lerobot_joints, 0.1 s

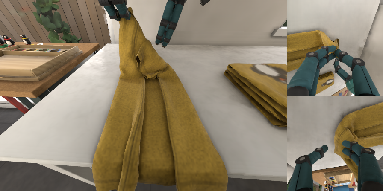R joints 102 46 -75 82 -80 75 64, 549 -36 105, -4 27 -96, -99 11 7, 37, tips 0 -27 146, 12 26 146, -12 27 146. L joints 100 56 -63 125 -110 88 87, 476 69 176, 42 -11 -90, 90 -4 43, 0, tips 0 7 146, 12 -6 146, -12 -6 146. Torso joints 425. Base. Head 3 42. Camera 185 5 184, 74 4 -67, 5 -100 0
{"right_j1.pos": 102.5, "right_j2.pos": 45.7, "right_j3.pos": -74.6, "right_j4.pos": 82.3, "right_j5.pos": -79.6, "right_j6.pos": 75.1, "right_j7.pos": 63.9, "right_grip.pos": 29, "right_thumb_x.pos": 0.0, "right_thumb_y.pos": -27.2, "right_thumb_z.pos": 145.7, "right_index_x.pos": 11.5, "right_index_y.pos": 26.3, "right_index_z.pos": 146.5, "right_middle_x.pos": -11.5, "right_middle_y.pos": 26.7, "right_middle_z.pos": 146.4, "left_j1.pos": 99.9, "left_j2.pos": 56.2, "left_j3.pos": -63.5, "left_j4.pos": 125.2, "left_j5.pos": -110.2, "left_j6.pos": 88.4, "left_j7.pos": 86.5, "left_grip.pos": 0, "left_thumb_x.pos": 0.0, "left_thumb_y.pos": 7.3, "left_thumb_z.pos": 145.6, "left_index_x.pos": 11.5, "left_index_y.pos": -6.2, "left_index_z.pos": 146.0, "left_middle_x.pos": -11.5, "left_middle_y.pos": -5.7, "left_middle_z.pos": 146.1, "t1.pos": 424.6, "forward.pos": 0.0, "left.pos": 0.0, "turn_left.pos": 0.0, "pan.pos": 3.1, "tilt.pos": 42.1}

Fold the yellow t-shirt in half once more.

{"right_j1.pos": 101.3, "right_j2.pos": 44.1, "right_j3.pos": -75.4, "right_j4.pos": 82.8, "right_j5.pos": -80.3, "right_j6.pos": 73.3, "right_j7.pos": 69.0, "right_grip.pos": 30, "right_thumb_x.pos": 0.0, "right_thumb_y.pos": -27.8, "right_thumb_z.pos": 145.8, "right_index_x.pos": 11.5, "right_index_y.pos": 27.1, "right_index_z.pos": 146.4, "right_middle_x.pos": -11.5, "right_middle_y.pos": 26.5, "right_middle_z.pos": 146.3, "left_j1.pos": 99.9, "left_j2.pos": 56.2, "left_j3.pos": -63.5, "left_j4.pos": 125.2, "left_j5.pos": -110.2, "left_j6.pos": 88.4, "left_j7.pos": 86.6, "left_grip.pos": 0, "left_thumb_x.pos": 0.0, "left_thumb_y.pos": -18.1, "left_thumb_z.pos": 130.5, "left_index_x.pos": 11.5, "left_index_y.pos": 12.6, "left_index_z.pos": 136.6, "left_middle_x.pos": -11.5, "left_middle_y.pos": 14.0, "left_middle_z.pos": 136.2, "t1.pos": 424.6, "forward.pos": 0.1, "left.pos": 0.0, "turn_left.pos": 0.0, "pan.pos": 3.1, "tilt.pos": 42.1}
